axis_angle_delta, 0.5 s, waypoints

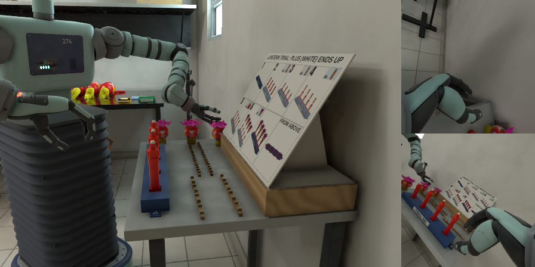R 622 -246 958, -2 45 -89, 47 79 39, 30, tips 13 18 105, 18 60 105, 4 61 105. L 474 434 861, 93 34 -14, 32 -55 78, 36, tips 13 -15 104, 18 -63 105, 4 -63 105. Base. Camera 1096 -493 1107, -58 76 -28, 79 61 0

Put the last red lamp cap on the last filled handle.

right position: 0.0 0.0 0.0; rotation: -0.99 -0.12 0.06 0.1; gripper: 3.0; thumb: 0.0 -0.1 0.0; index: 0.0 -0.1 0.0; middle: 0.0 0.0 0.0
left position: 5.1 1.3 2.3; rotation: -0.68 -0.14 0.72 50.7; gripper: 3.7; thumb: 0.0 0.0 0.1; index: 0.0 0.0 0.0; middle: 0.0 -0.1 0.0
base: 0.0 0.0 0.0
